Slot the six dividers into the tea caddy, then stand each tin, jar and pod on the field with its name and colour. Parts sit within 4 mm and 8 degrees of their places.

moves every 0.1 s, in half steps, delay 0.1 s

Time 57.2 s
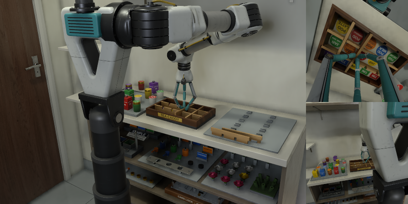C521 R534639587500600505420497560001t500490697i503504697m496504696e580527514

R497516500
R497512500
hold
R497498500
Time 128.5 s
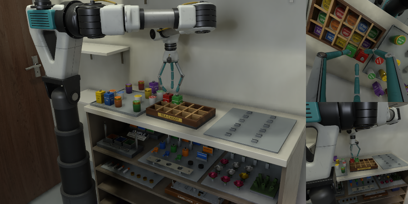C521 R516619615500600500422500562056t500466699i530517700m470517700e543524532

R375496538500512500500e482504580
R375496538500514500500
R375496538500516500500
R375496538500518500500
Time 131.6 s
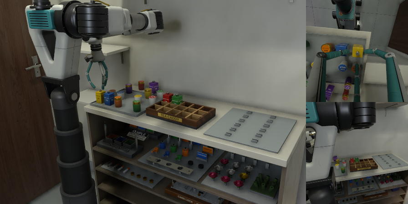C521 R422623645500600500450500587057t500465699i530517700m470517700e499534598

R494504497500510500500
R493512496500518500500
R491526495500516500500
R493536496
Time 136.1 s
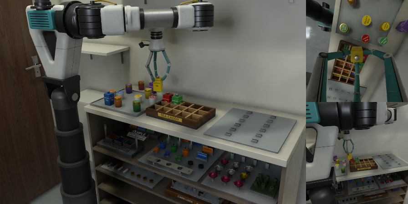C521 R507606614500600500579500561042t500471699i525514699m479513699e543524530

R592496467500542497500
R601496462501536499500
R605498460501528499500e503498428
R597502463500518500500e501496439
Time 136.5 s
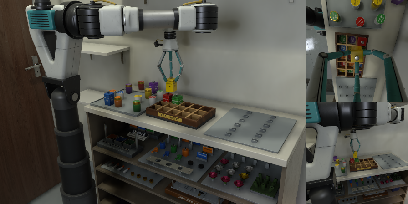C521 R525606607500600500591500542042t500471699i525514699m479513699e544524518

R582506468499510499500
R557508478
R533512487i490492497m505496499
R515510492
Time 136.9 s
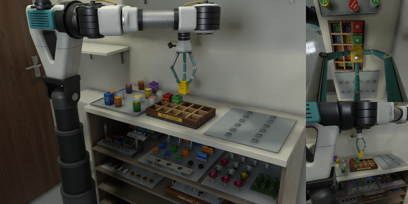C521 R537608603500600500593500538042t500471699i525514699m478513699e544524512

R505508497
hold
hold
hold
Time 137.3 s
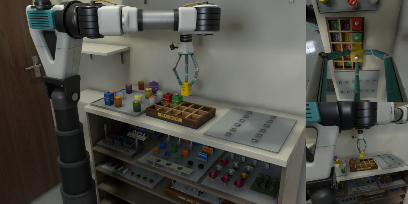C521 R538609602500600499593500538043t500471699i525515699m478513699e544524512

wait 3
R496510499501500501500
R494526497
R494550497
R496566499
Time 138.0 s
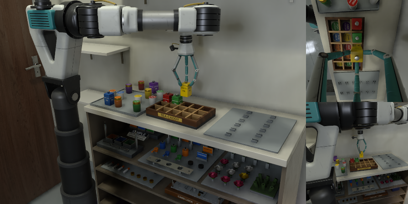C521 R538612602500600500593500538043t500471699i525515699m478513699e544526512

R496570499
R496564499
R496550499e499516504
R497540500e499512504
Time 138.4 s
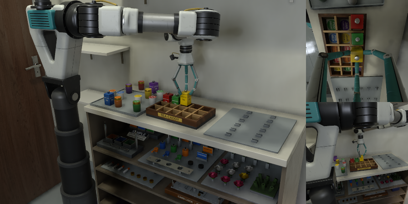C521 R538625602500600500593500538043t500471699i524515699m478513699e544530513

R497528500e500504500
R497518500
hold
hold
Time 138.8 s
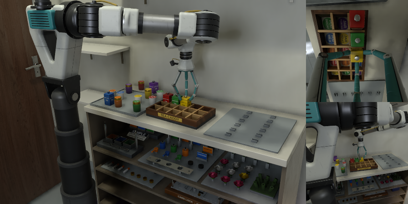C521 R538630602500600500593500538043t500471699i524515699m478513699e544531514

Ri490491497m506497498
hold
hold
R497498497t500504499i495495498m503498499
Rt500501500i499500500m500500501
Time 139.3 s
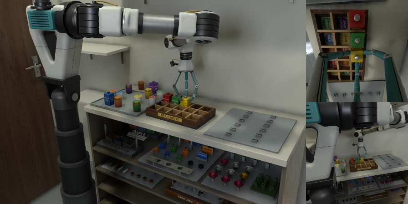C521 R538630602500600500593500538043t500471699i525514699m478513699e544531514

Rt500499500i501501500m499500500
R497498500t500499500i501501500m498501500
Rt500498500i502501500m498501500
Rt500498500i502501500m497501500
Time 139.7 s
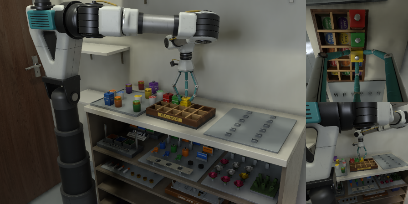C521 R538630602500600500593500538047t500469699i526516699m477513699e544531514

Rt500498500m498501500
Rt500499500m496502500
R496490499i501500500m497502500
R496478499
R494462500
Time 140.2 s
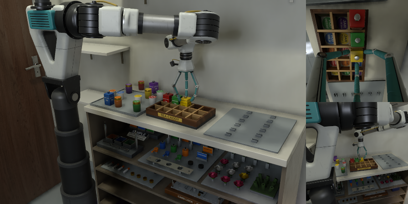C521 R538630602500600500593500538053t500467699i528517699m472516699e544531514

R487448502
R468446509t500499500i502501500m498501500
R439456518
R411470528
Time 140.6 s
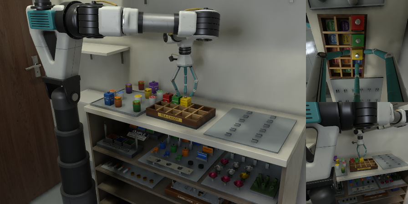C521 R535621603500600500593500538055t500466699i529517699m471517699e544529514

R390482533500498500500
R382490536e498500560
R377494538500496500500
R376494537500494500500
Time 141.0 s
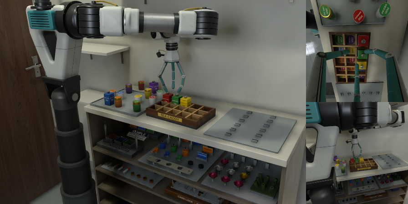C521 R516619609500600500592500539056t500466699i530517699m470517699e544529525

R375496535
R376496537500494500500
R376496537500494500500e478510588
R376496537501494501500e471508592
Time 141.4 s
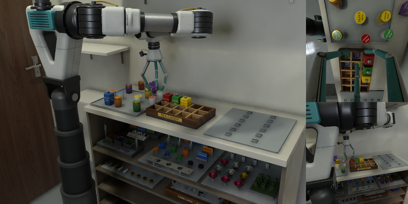C521 R495618616500600500591500542056t500466699i530517699m470517699e541531541

R376496537501494501500
R376496537501494501500
R376494537500494500500
R376496537499494501500
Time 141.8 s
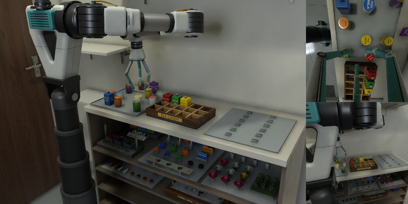C521 R473618623500600501589500545056t500466699i530517699m470517699e534533559

R376496537499494501500e442508595
R377496538e437506591
R379496537501496501500e434504586
R390502533e432514576
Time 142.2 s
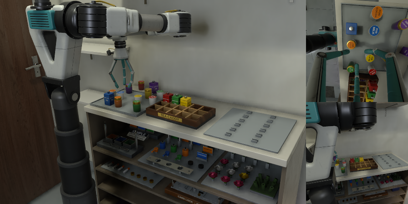C521 R451617630500600500588500548056t500466699i530517699m470517699e522535577

R407510527e441516560
R432516519
R457518512
R476516506
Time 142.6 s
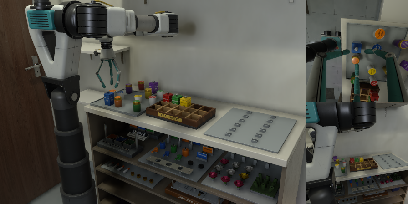C521 R436619635500600500587500549056t500466699i530517699m470517699e513537587

R487512502
R494508500
hold
hold
